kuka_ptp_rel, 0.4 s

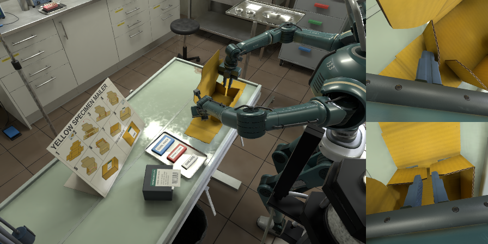R joints 86 12 -98 67 -91 80 -37, 541 -42 74, 1 1 -100, -100 -5 -1, 19. L joints 93 49 -120 86 117 -33 -29, 557 215 50, 30 -47 -83, -76 -64 8, 0. Torso joints 417. Base. Camera 158 1011 909, 38 -59 -72, -84 -54 0

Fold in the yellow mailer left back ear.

R: PTP_REL {A1 0.19, A2 0.10, A3 0.07, A4 0.26, A5 0.06, A6 0.15, A7 0.14}
R: GRIP(19.5)
L: PTP_REL {A1 14.22, A2 -11.57, A3 -20.21, A4 8.84, A5 -19.68, A6 12.30, A7 54.97}
L: GRIP(1.1)
SET_torso({t1 -1.7})
